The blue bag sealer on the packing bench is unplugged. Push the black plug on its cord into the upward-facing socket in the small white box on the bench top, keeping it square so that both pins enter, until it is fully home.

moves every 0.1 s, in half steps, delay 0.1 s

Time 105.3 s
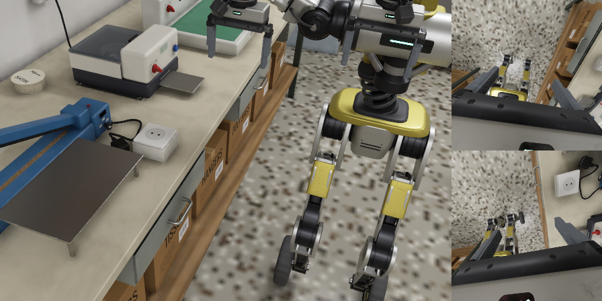C538 R512613476500600500406500534110e501573546 L579601450500600500406500534110e649559440

hold
R500506500 L500506500
R500520500e500518500 L500520500e500518500
R500536500e500536500 L500536500e500536500
R500546500e500546500 L500546500e501546498
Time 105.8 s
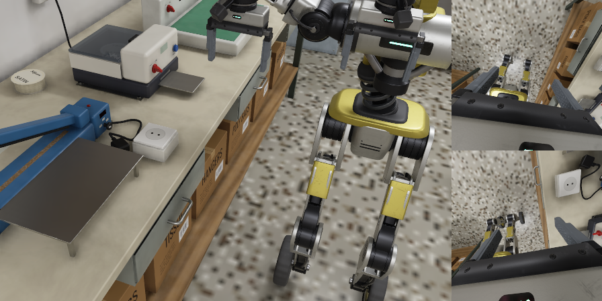C538 R512618476500600500406500534110e500577546 L579606450500600500406500534110e650563440

R500548500e497546501 L500548500e499546497
R500546500e500544500 L500546500e501542498
R500536500e501538498 L500536500e501538503
R500522500e503528499 L500520500e499530504
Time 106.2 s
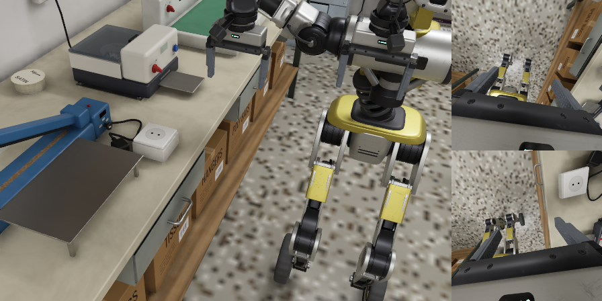C538 R512627476500600500406500534110e500586546 L579616450500600500406500534110e650573440

R500506500 L500506500
hold
hold
hold
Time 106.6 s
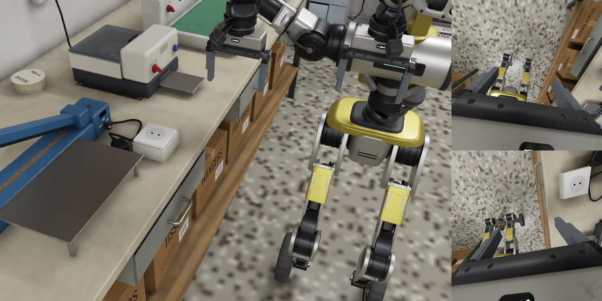C538 R512628476500600500406500534110e501588546 L579616450500600500406500534110e649574440

R500502500
R496502499500508500460
R484504499497522501460
R467508500496534502460
R451512498496540502485
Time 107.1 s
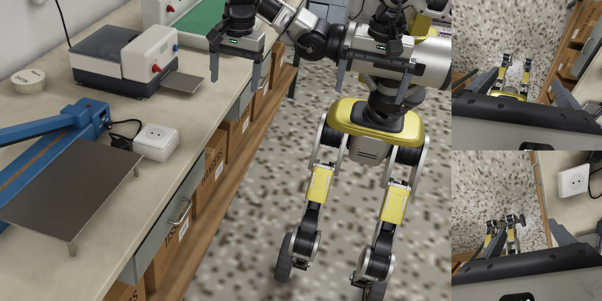C538 R510628476500600499409500541071e500588546 L579616450500600500406500534110e649574440

R433518499495546504500
R417522498495552504500
R410526498497556505500
R410530498496560507500
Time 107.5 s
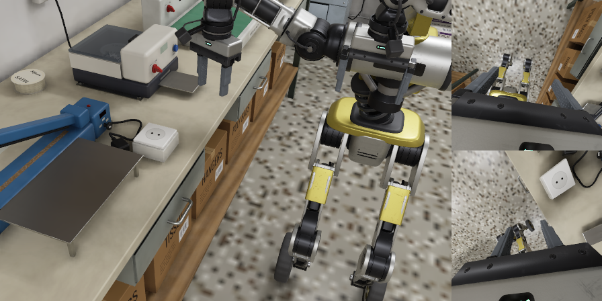C538 R494633475496600496432500573056e498593548 L579616450500600500406500534110e649574440

R410532498496562507500
R409534500497564508500
R409538500499566509500
R412540499499566509500
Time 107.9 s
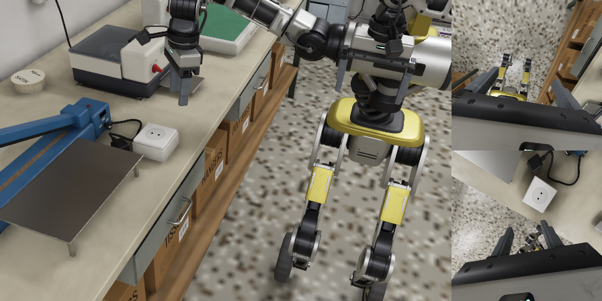C538 R474640475490599497473500596056e498594545 L579616450500600500406500534110e649574440

R413544500499564509500
R415548501501564510500
R421550503501562510500
R430550501502560508500
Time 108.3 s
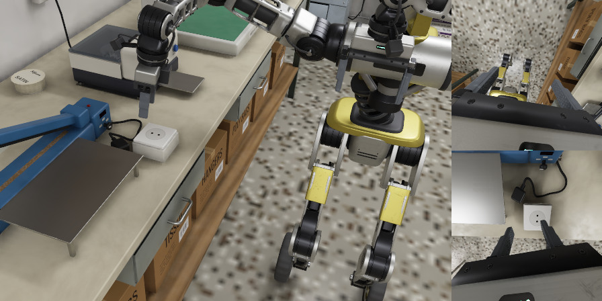C538 R458648476485599503516499599056e497593539 L579616450500600500406500534110e649574440

R438548500502556508500
R448544499503552507500
R460538500503546507500
R468532501503540507500
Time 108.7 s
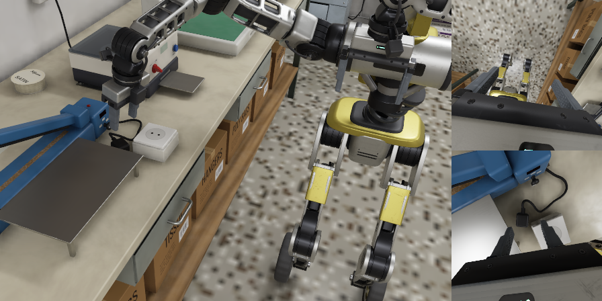C538 R444659476483598512556499583056e496594527 L579616450500600500406500534110e649574440

R477526502502532504500
R486518500502518501500
R492510497500508500500
hold
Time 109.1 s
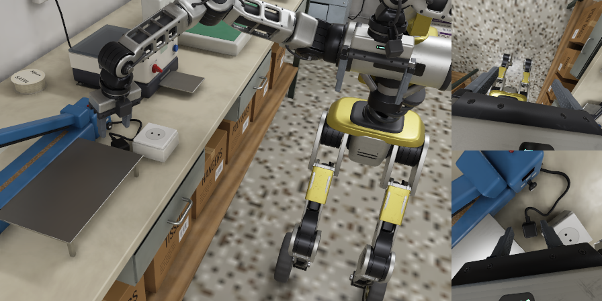C538 R438665477484597518574499567056e496598517 L579616450500600500406500534110e649574440

R500500500
hold
hold
hold
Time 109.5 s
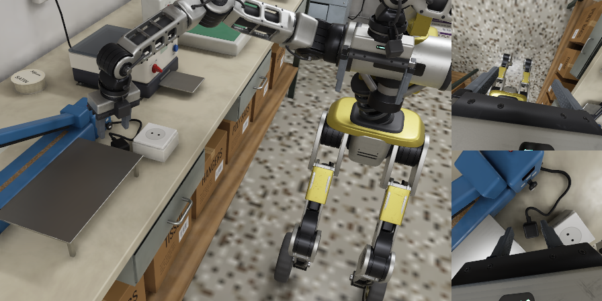C538 R438665476484597518574500567056e496598517 L579616450500600500406500534110e649574440

R504508501500500500489
R510516499
R509530501
R506540502500502500500
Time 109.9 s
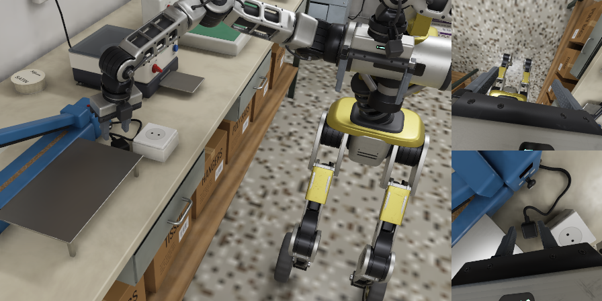C538 R440667476484597518574500567045e496598518 L579616450500600500406500534110e649574440

R504542501
R501534498
R500522500
R500514500
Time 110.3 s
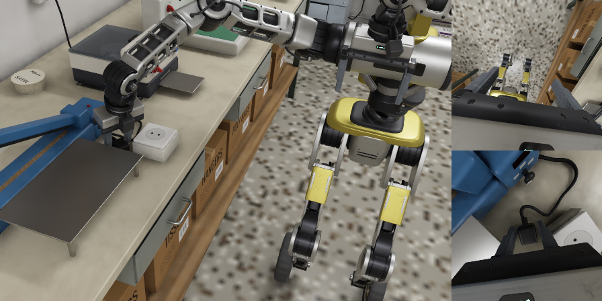C538 R440676477485597518575499566045e495601517 L579616450500600500406500534110e649574440

R500508500
hold
hold
R500500500500500500460
R500500500500500500460
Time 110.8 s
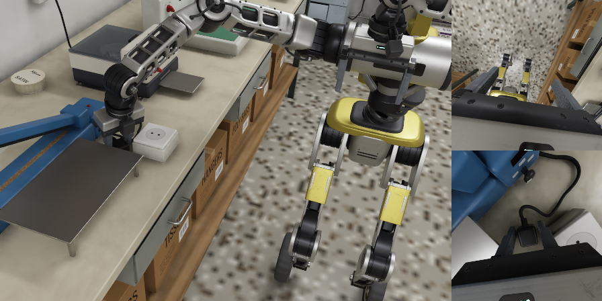C538 R440677477485597518575499566045e495601517 L579616450500600500406500534110e649574440

R500500500500500500460
hold
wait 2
R500486500
R500472500500502500500
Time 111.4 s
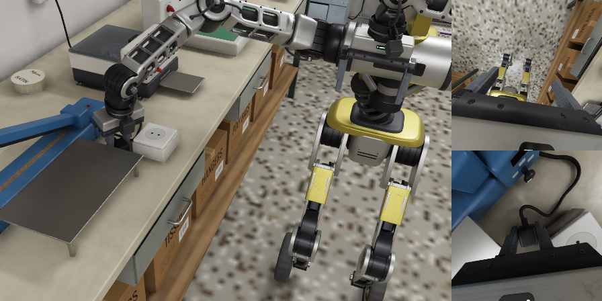C538 R440677477485597518575499566035e495601517 L579616450500600500406500534110e649574440

R504456501499512502500
R509448504497524501500
R513450506498532499500e503486509
R516460508498536499500
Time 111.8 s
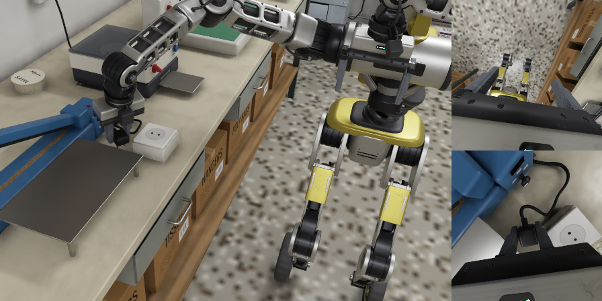C538 R441667477486597519582501557035e496597519 L579616450500600500406500534110e649574440

R521470512498538499500
R526476512498536499500
R528482512498536499500
R530486513498538499500
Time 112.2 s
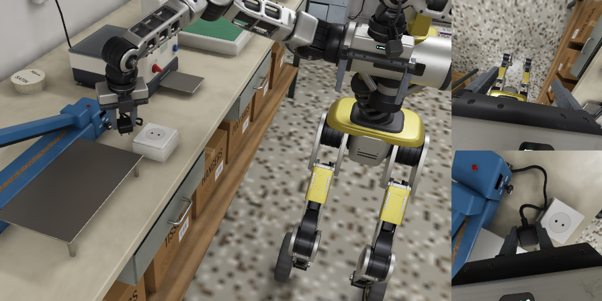C538 R445661479492598520594501535035e496595522 L579616450500600500406500534110e649574440

R530490513498538499500
R532492514497538498500
R533496515497538498500
R533500515497538498500
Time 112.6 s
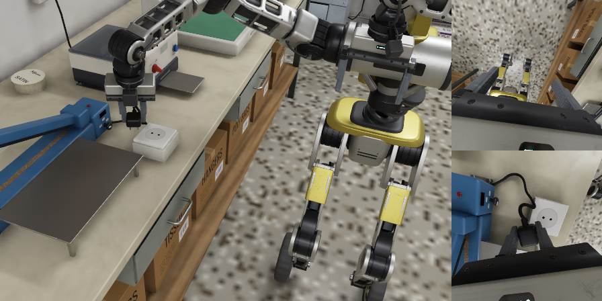C538 R452659482498598520600501507035e497592527 L579616450500600500406500534110e649574440

R535504516498538499500
R538508515498536499500
R539512517496534499500
R537514517496528499500
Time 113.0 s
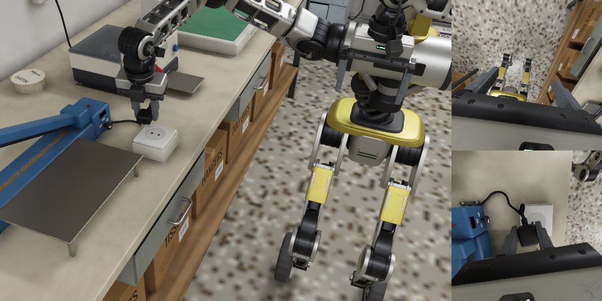C538 R460659485503598518598501480035e497591534 L579616450500600500406500534110e649574440

R526514512498516499500
R516512506
R506508502501502498500
hold
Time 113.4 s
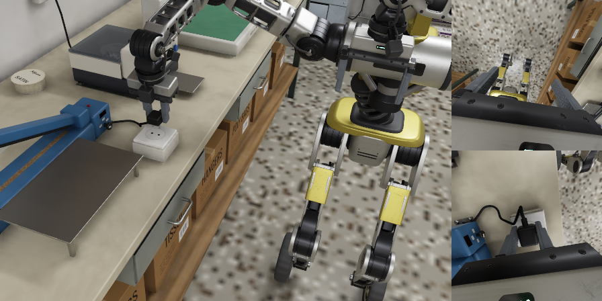C538 R465662488505599516594500467035e497592540 L579616450500600500406500534110e649574440

hold
R503500499
hold
hold
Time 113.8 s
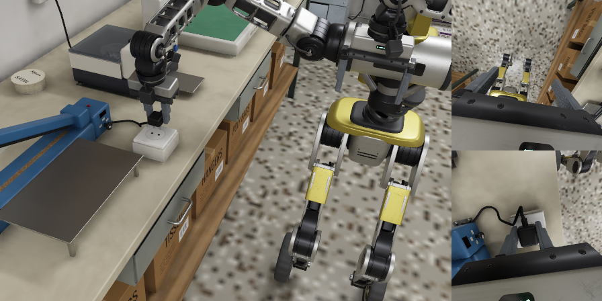C538 R465662488506598516594500467035e497592540 L579616450500600500406500534110e649574440

hold
R497500493
R496502488498502499500
R496504488
R497504491
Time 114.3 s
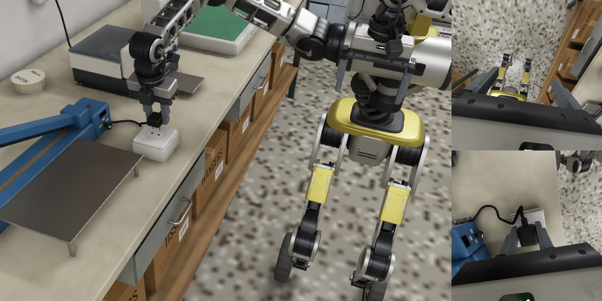C538 R465663486506599516594500466035e497592538 L579616450500600500406500534110e649574440

R498506496
R500510500
R500512500
R500512500
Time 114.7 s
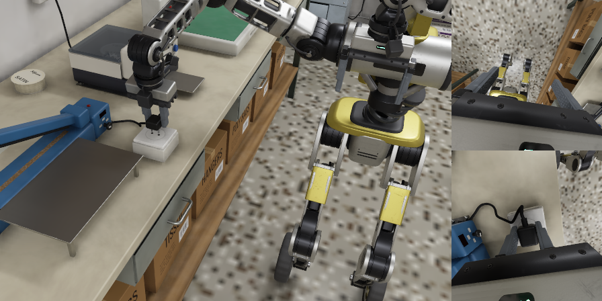C538 R465664486506599516594500466035e497593537 L579616450500600500406500534110e649574440

R498512499
R500510500
R500506500
hold
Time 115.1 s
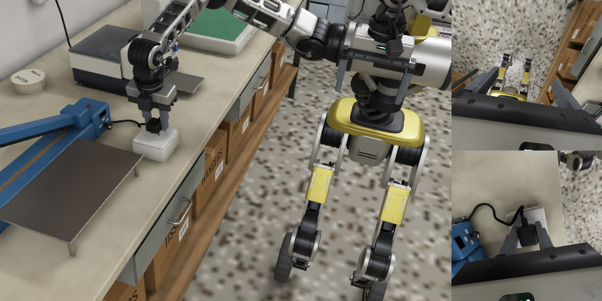C538 R465666486506599516594500466035e497593537 L579616450500600500406500534110e649574440

hold
R500512500
R500522500
R500530500
R500534500
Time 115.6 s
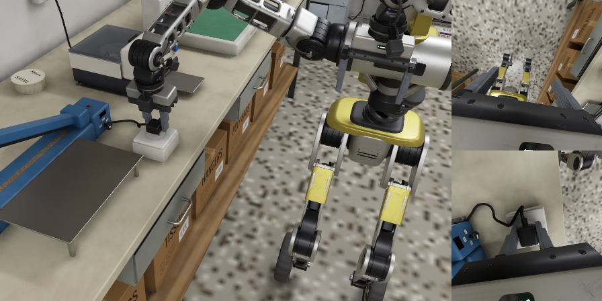C538 R465668486506599516594500466035e496594536 L579616450500600500406500534110e649574440

R500536500
R500542500
R500540500
R500542500
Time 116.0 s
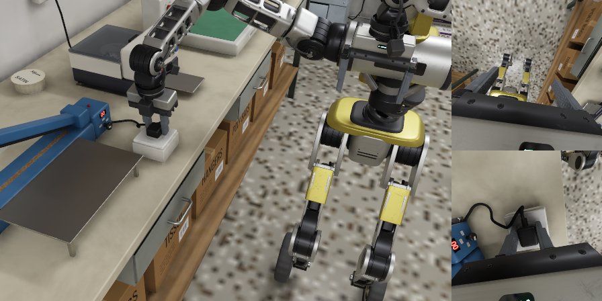C538 R465670486505599516594500466035e496594536 L580616451500600500406500534110e649574440

R500544500
hold
hold
R502530501
R500518500
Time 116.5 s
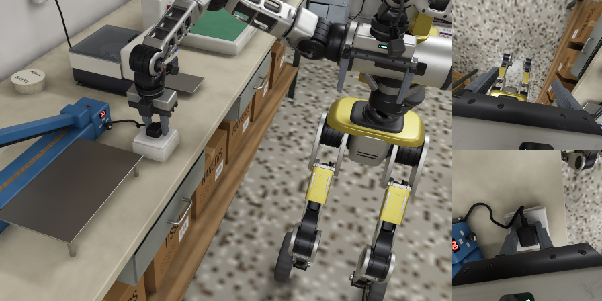C538 R464670485505599516594501466035e496594535 L580616451500600500406500534110e649574440

R500508500
R500500500
R500496500
R500494500
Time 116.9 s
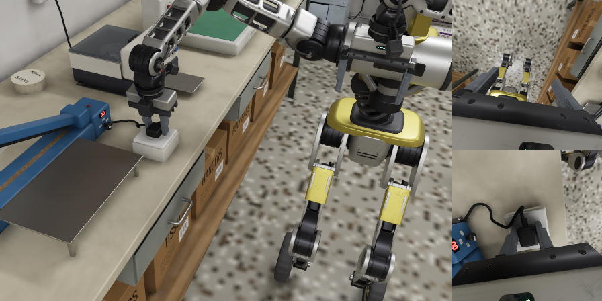C538 R464670485506599516594500466035e496594536 L579616450500600500406500534110e649574440

R500494500500500500500
hold
hold
R500498500
R500502500499500502527
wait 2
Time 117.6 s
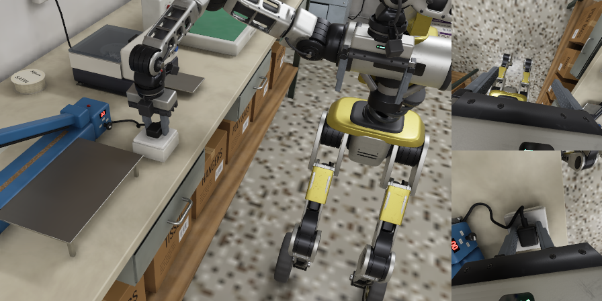C538 R465670485505599516594500466052e496594536 L579616450500600500406500534110e649574440

R499502502
hold
R499494502
R499482502
R498464499
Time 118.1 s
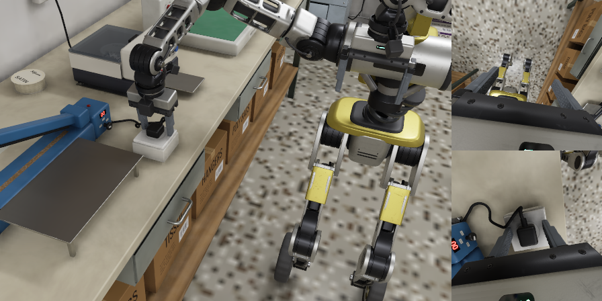C538 R465668485505599516594500466062e496594537 L579616450500600500406500534110e649574440

R499448497
R499432494
R498422492
R497428491
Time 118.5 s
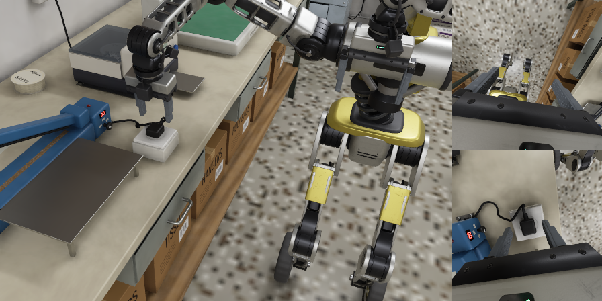C538 R464656485505599516594501466062e498590537 L579616450500600500406500534110e649574440

R497442491
R497460493501500498500
R499474494
R499488497
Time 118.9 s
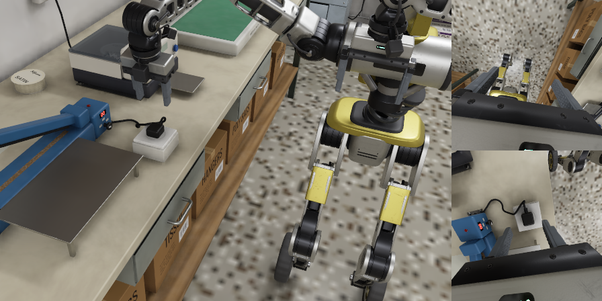C538 R464644483506599516594500466062e500585534 L579616450500600500406500534110e649574440

hold
hold
hold
hold
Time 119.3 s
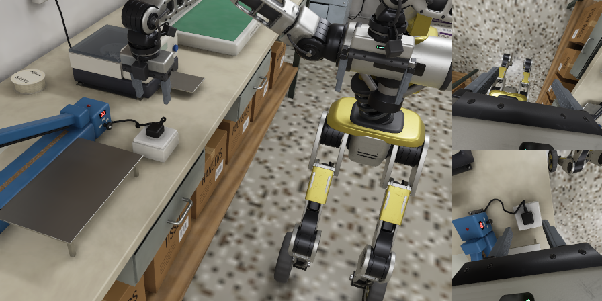C538 R464644483506599516594500466062e501585534 L579616450500600500406500534110e649574440

hold
hold
hold
hold
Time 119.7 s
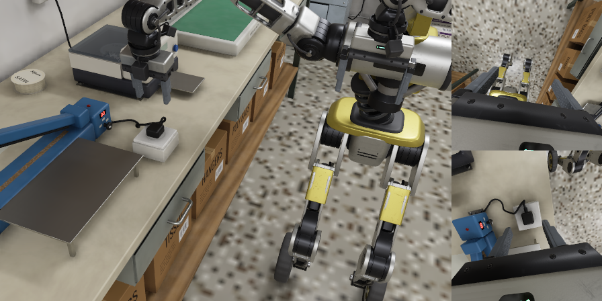C538 R464644483506599516594500466062e501585534 L579616450500600500406500534110e649574440

done
